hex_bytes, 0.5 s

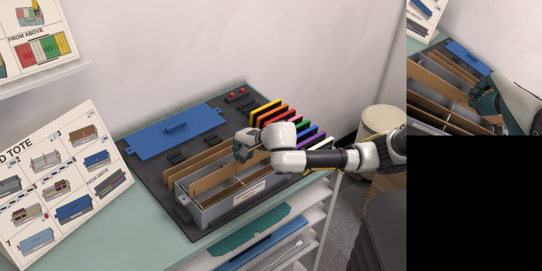R 105 974 985, -8 99 11, -55 -13 83, 0, tips 15 42 124, 24 53 125, 6 54 125, -10 43 56, -22 42 51. Base. Camera 1106, -1 67 75, 100 1 0

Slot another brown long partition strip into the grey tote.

80B7DC8F18027FD81CFFE800800800800800800800800800800800800800800800800800800
